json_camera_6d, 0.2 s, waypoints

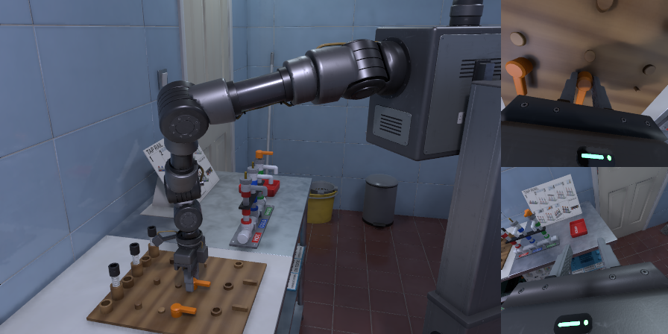R 474 -141 1574, -86 21 46, 39 -31 87, 48. L -159 317 1082, 1 94 33, 24 -32 92, 27. Camera 682, -1 -94 -33
{"right": {"position": [0.474, -0.141, 1.574], "rotation": [-0.326, -0.927, -0.183, 0.390, -0.309, 0.867], "gripper": 0.048}, "left": {"position": [-0.159, 0.317, 1.082], "rotation": [-0.971, -0.073, 0.227, 0.239, -0.321, 0.916], "gripper": 0.027}}

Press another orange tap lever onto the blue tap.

{"right": {"position": [0.475, -0.142, 1.574], "rotation": [-0.326, -0.927, -0.183, 0.390, -0.309, 0.868], "gripper": 0.048}, "left": {"position": [-0.159, 0.298, 1.076], "rotation": [-0.973, -0.073, 0.218, 0.230, -0.321, 0.919], "gripper": 0.000}}
